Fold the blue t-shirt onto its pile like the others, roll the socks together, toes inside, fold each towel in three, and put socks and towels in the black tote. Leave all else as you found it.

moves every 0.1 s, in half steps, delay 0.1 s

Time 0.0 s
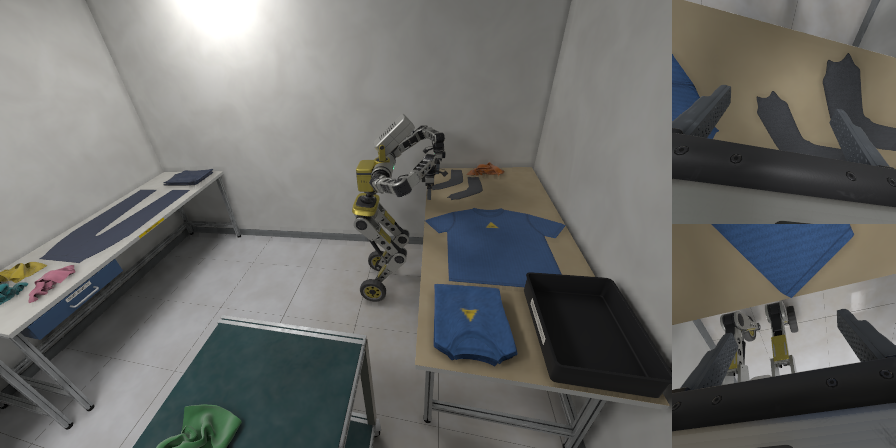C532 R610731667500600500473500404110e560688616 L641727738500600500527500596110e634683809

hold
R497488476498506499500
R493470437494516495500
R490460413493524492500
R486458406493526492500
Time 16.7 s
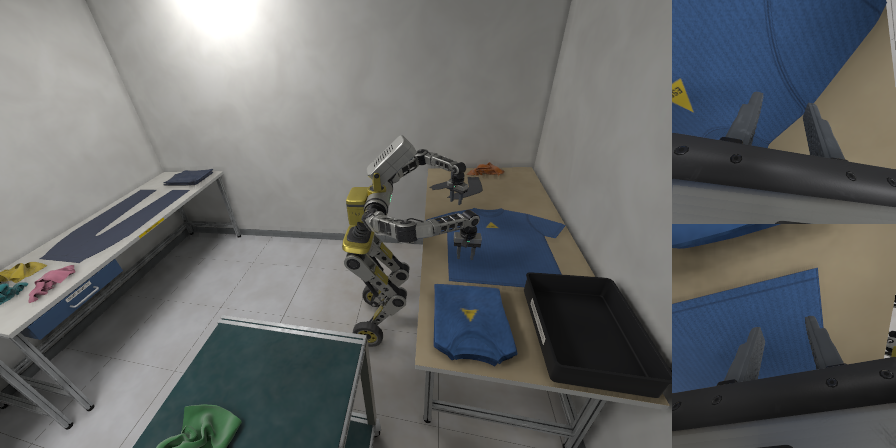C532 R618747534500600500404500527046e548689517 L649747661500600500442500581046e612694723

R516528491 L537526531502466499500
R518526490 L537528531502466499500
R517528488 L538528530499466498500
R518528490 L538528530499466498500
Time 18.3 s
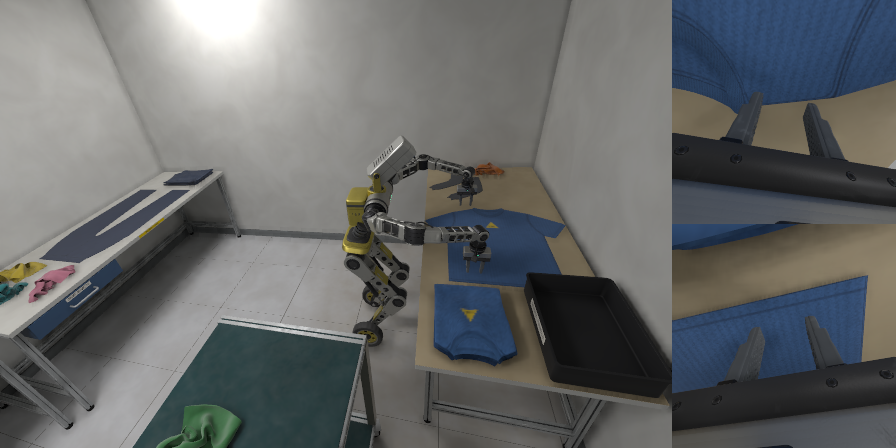C532 R627765528500600500404500527046e557696521 L670765678501600500404501527046e613703723

R501552496 L499552498
R499534498 L500536500500500500500
R500518500 L501518502
R500508500 L502508499
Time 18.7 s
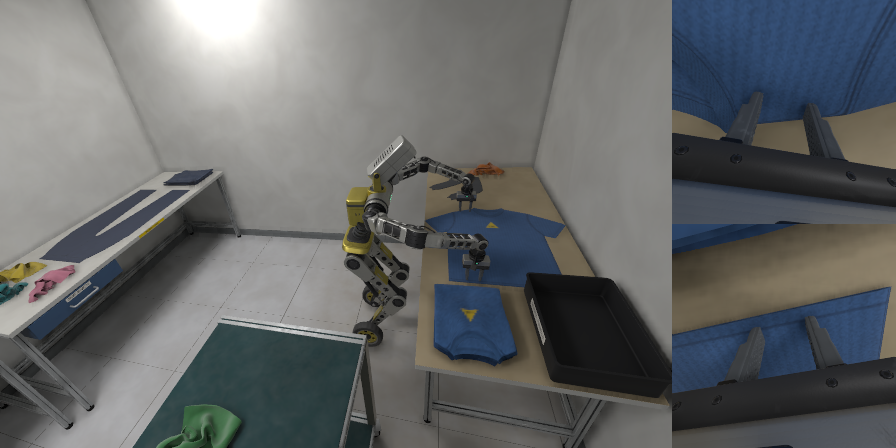C532 R627775527500600500404500527046e558700521 L670775677500600500404500527046e614706722

R500508500 L500508500
L500506500
R500506500
hold
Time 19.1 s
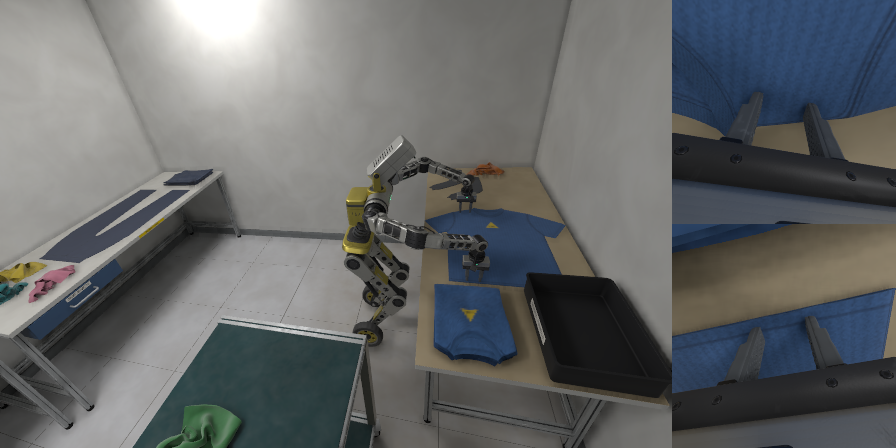C532 R627776527500600500404500527046e558701521 L670776677501600500404501527046e614707721

hold
R500506500500500500490 L500504500501500502490
R500506500500500500490 L500504500501500502490
R500506500500500500490 L500504500500500500490
R500506500500500500490 L498504501500500500490
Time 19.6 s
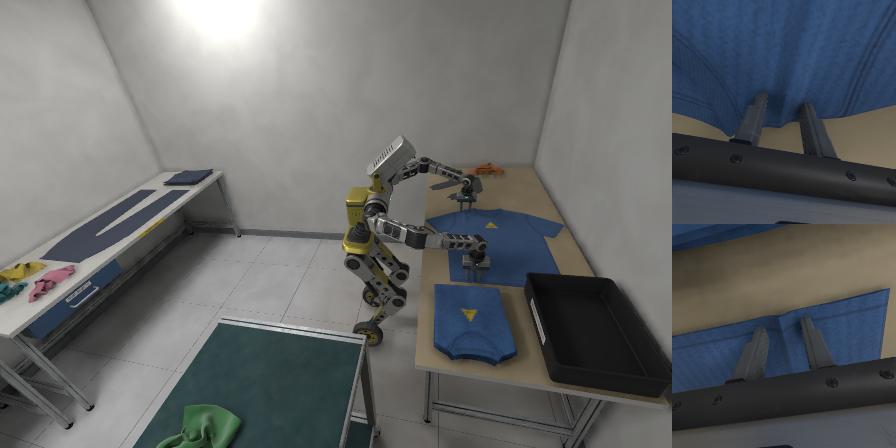C532 R628776527501600500404501527026e558701521 L670776677500600500404500527036e614707721

R498506499501500502490 L498504501500500500490
R498506499501500502490 L500504500502500499490
R500506500498500501492 L501504502502500501490
R500506500498500501492 L499504502501500502492
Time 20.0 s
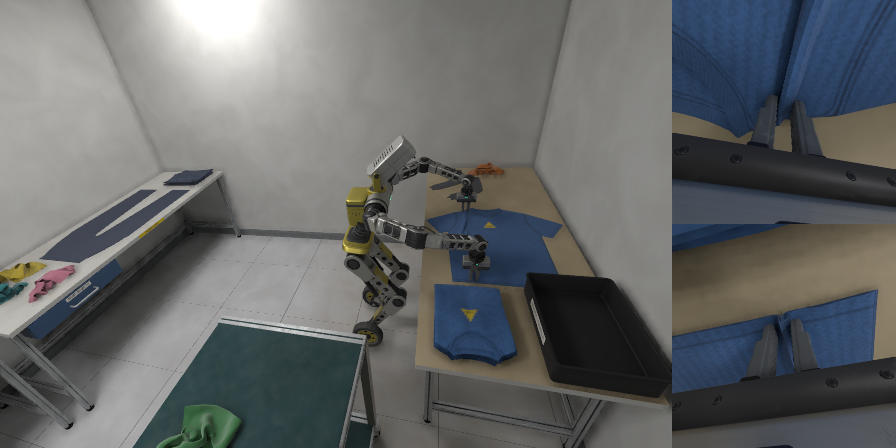C532 R628776527500600500404500527008e559701521 L670776677501600500404501527012e614707721

R498506499500500500495 L498504501500500500494
L500504500500500500500
hold
hold
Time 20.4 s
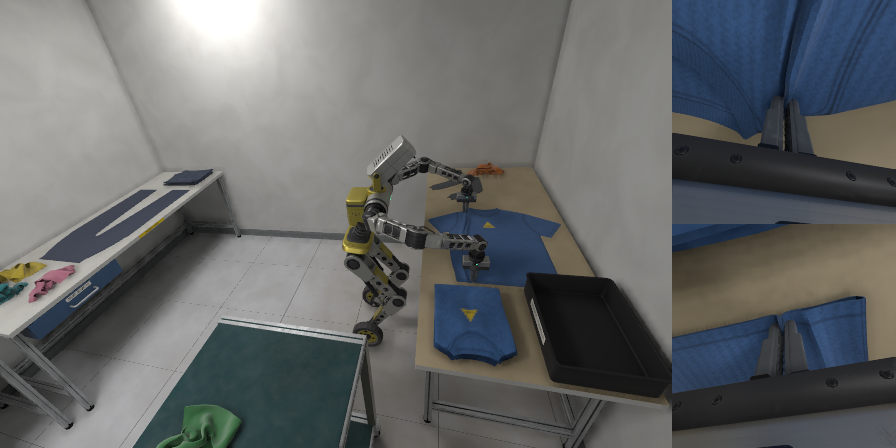C532 R628776527501600500404501527004e558701520 L670776677501600500404501527004e614707721

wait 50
R498496499 L499494502
R498486499 L499484502
R499478498 L501478502
R501476498 L501476502
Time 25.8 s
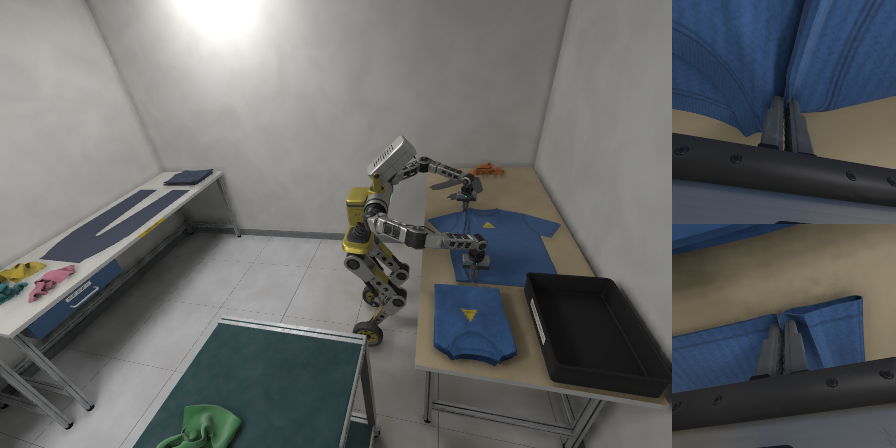C532 R627774527500600500404500527004e558700520 L670774678500600500404500527004e614706722

R501476498 L501476504
R499474498 L501474502
R498458501499500498500 L500458500499500496500
R500440500498500494500 L500440500498500494500
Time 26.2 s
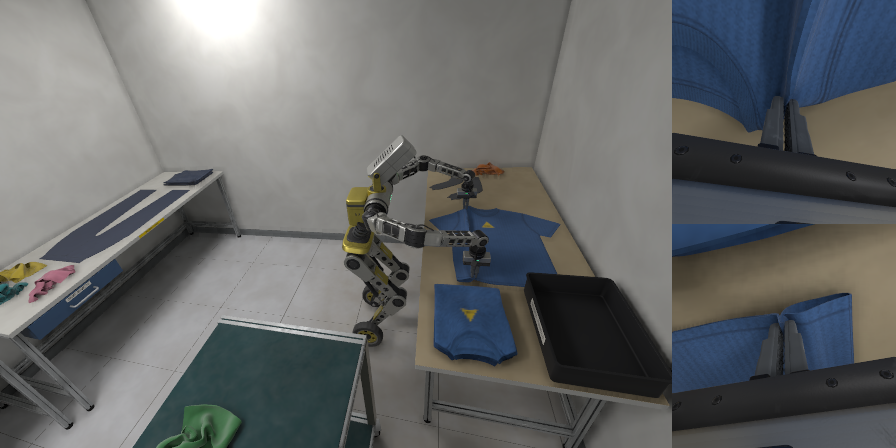C532 R627769527501600500404501527004e557698520 L670769678501600500404501527004e614704722

R500430500497500490500 L501430502498500492500
R498430499497500490500 L501430502497500490500
R500430500497500490500e479468498 L498430501499500490500
R500430500498500492500 L498430501500500492500
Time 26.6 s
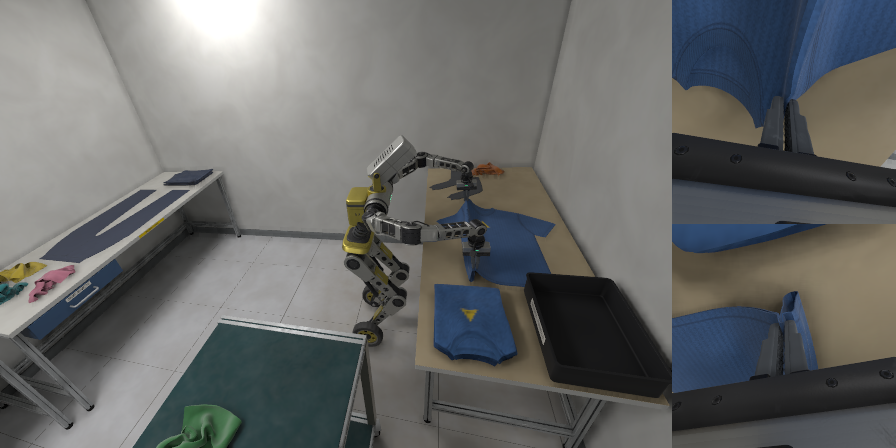C532 R627754527507600498404508527004e552693519 L670754678507600498404508527004e611699725

R500432500498500492500 L500432500498500492500e488470508
R498430499497500490500 L500430500497500490500
R496426501496500487500 L496426501496500487500
R494422502495500483500 L494420502495500483500
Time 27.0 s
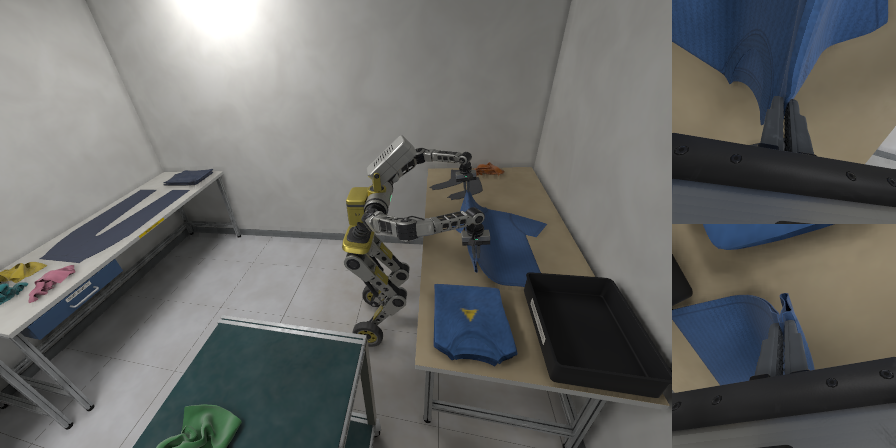C532 R627738527514599496405515527004e548687518 L670739678514599496405515527004e609693727

R494418502494500481500 L493418504495500483500
R494418502494500481500 L494418502496500480500
R494418500495500483500 L494420502496500480500
R494418500495500483500e473476502 L492418502494500481500
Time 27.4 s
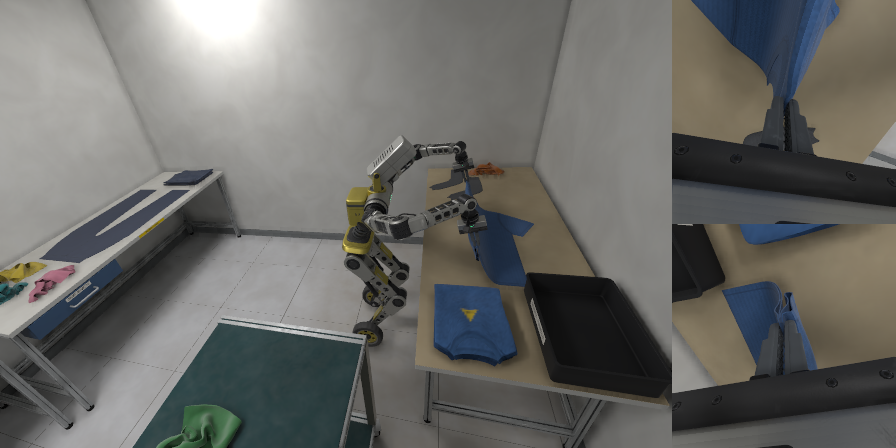C532 R626721527528596492408529526004e542683517 L668721678528596492408529526004e604688731

R494418502494500481500e474474504 L492416502494500481500
R492424502494500481500 L494422502495500483500
R496452501496500489500 L496452501497500490500
R500484500
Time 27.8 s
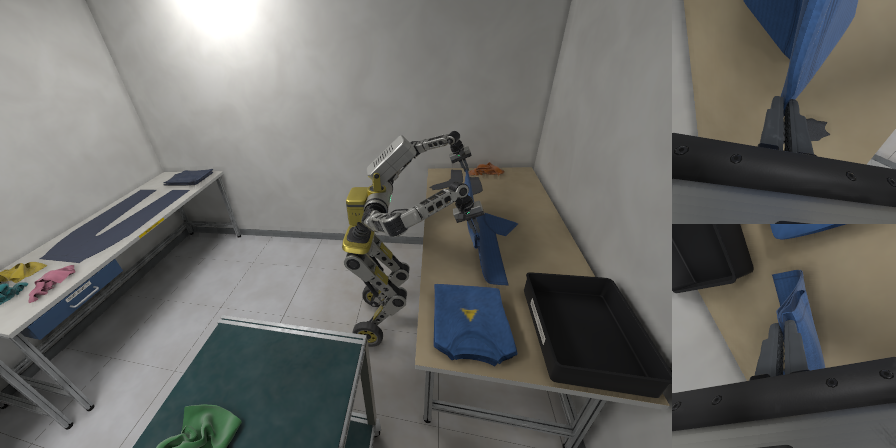C532 R624704528541591489413542524004e536678518 L667704679540591488413542525004e601684734

hold
R500500500
hold
hold
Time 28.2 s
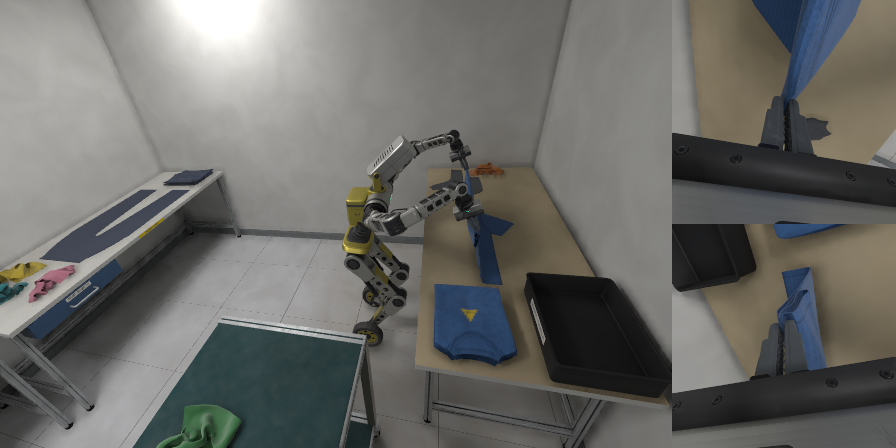C532 R624704528541591489413542524004e536678518 L667704679540591488413542525004e600684734

hold
hold
hold
hold
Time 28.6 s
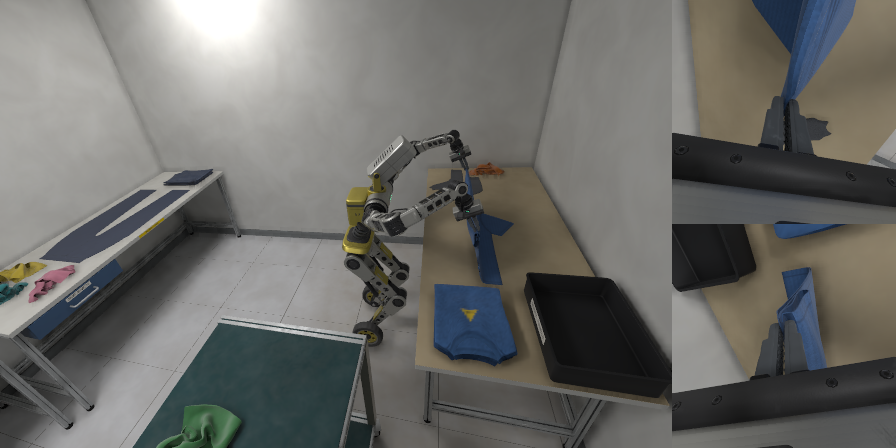C532 R624704528541591489413542524004e536678518 L667704679540591488413542525004e600684734

hold
hold
hold
hold
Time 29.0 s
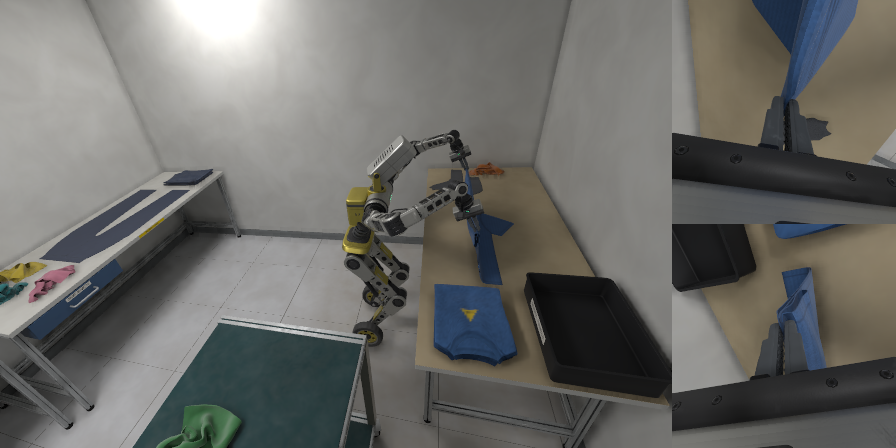C532 R624704528541591489413542524004e536678518 L667704679540591488413542525004e600684734

hold
hold
R490464503497500490500 L490464503497500490500e486486509
R481430506495500483500 L481430506497500482500
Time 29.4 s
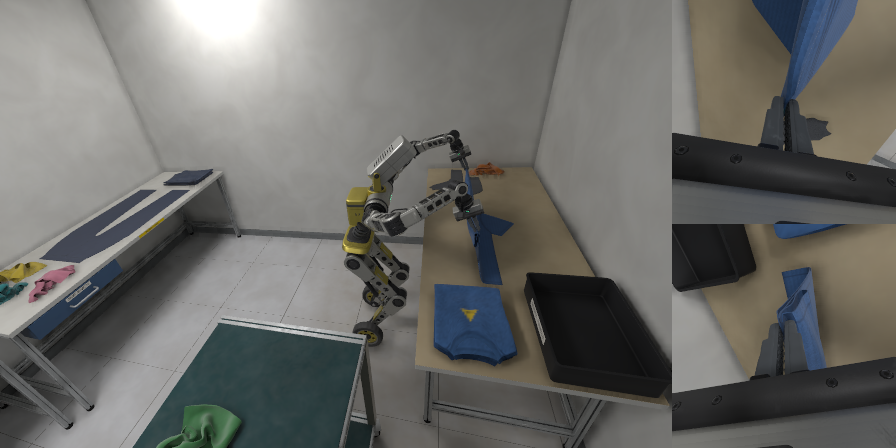C532 R624703528541591489413542524004e536678518 L667703679541591488413542525004e600684734

R473412506494500481500 L473412508496500480500
R476416505494502481500 L475416508494500481500
R479418506494502481500 L477416507494500481500
R475416508494500481500 L476416510494500481500
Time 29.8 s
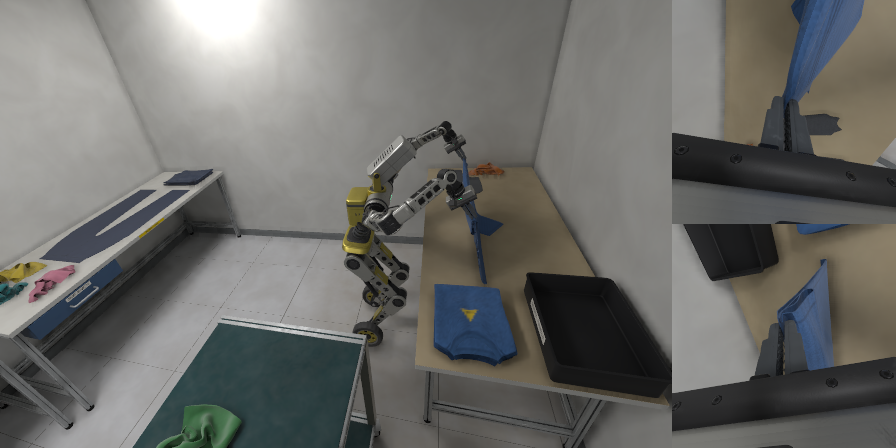C532 R619685529554583485420556523004e530675518 L662685680554583485420556523004e596680736

R475416506494500481500e478478509 L475414508494500481500
R475418506494500481500 L475418508495498483500
R467428510493500483500 L467430510495498483500
R458442513495500485500 L458442513497500484500
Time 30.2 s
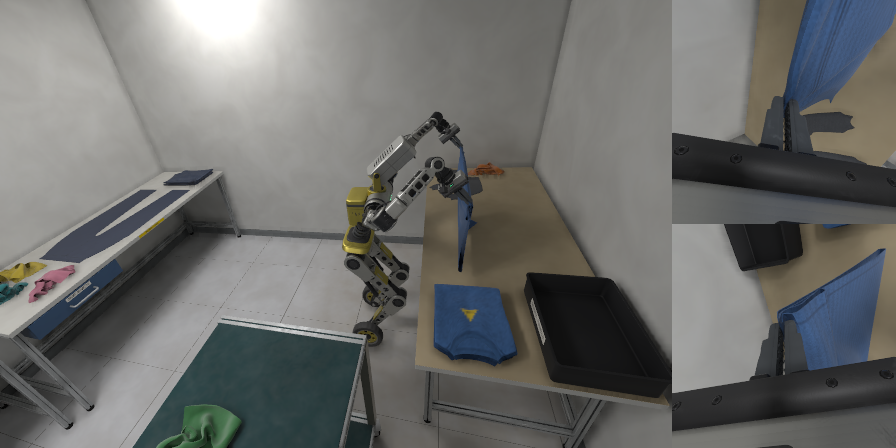C532 R613667531565574482429567520004e526671519 L656667682564574482428567520004e592675737

R454448514495500485500 L452448515497500484500e472490517
R452448513495500485500e480504498 L452448513495500485500
R452448513495500485500e485504498 L454448512496500487500
R454450514496500487500e489502499 L454448514496500487500
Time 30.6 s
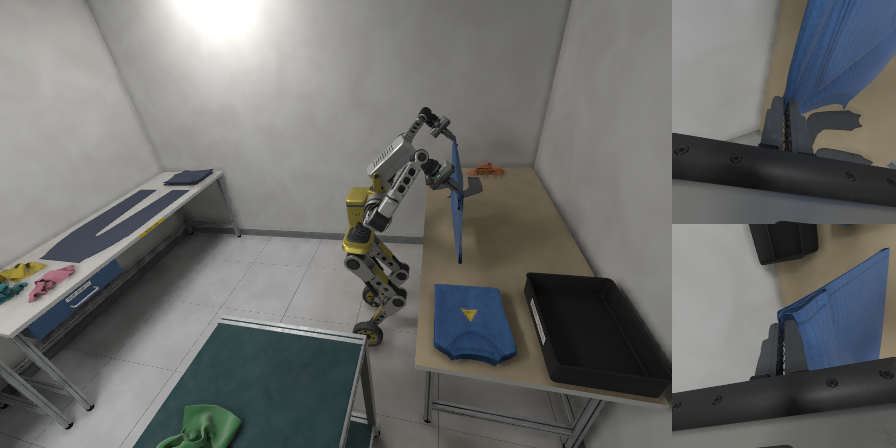C532 R603656534573566480437575518004e520671519 L646656685573566480437575518004e587673740

R454448514496500487500e492498500 L452448515495500485500
R452450513496500487500 L452452515496500487500
R452468513497500490500 L454468514497500490500
R454488512498502494500 L454486514
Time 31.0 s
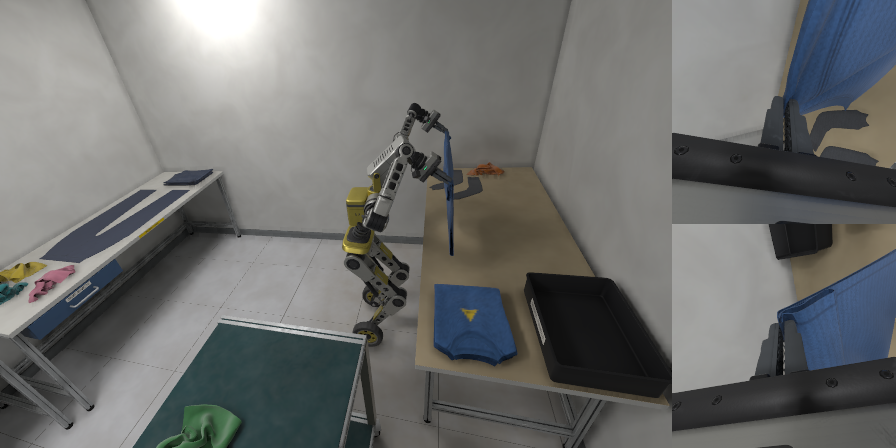C532 R593645537579558478445582515004e518671519 L636645688579558478445582515004e583672742

R456496513499500496500 L454496514499500498500
R456496513499500498500e494510494 L454498514499500498500
R454498512499500498500 L454498514501500496500
R454498512499500498500 L454498514
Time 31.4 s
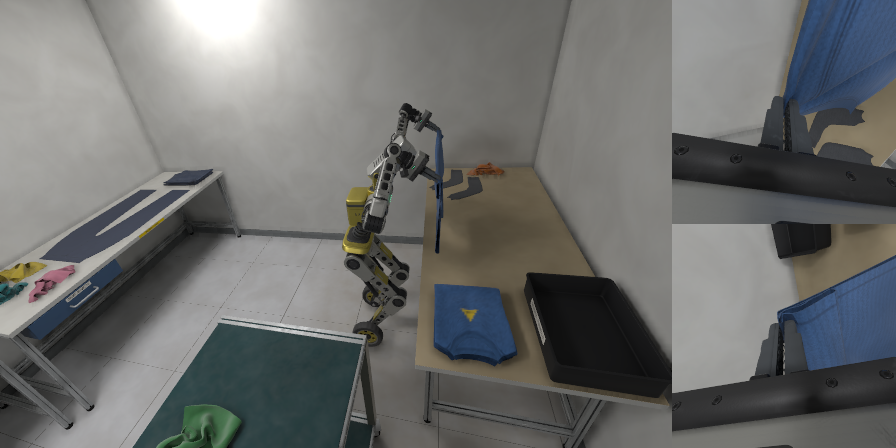C532 R583644539580555478447583515004e515673518 L626644691580555477447583515004e579672744

R454496514499500496500 L454496512499500498500
R454496514 L454496514499500498500
R454498514499500498500 L454498514499500498500
R458498513499500498500 L458498513499500498500
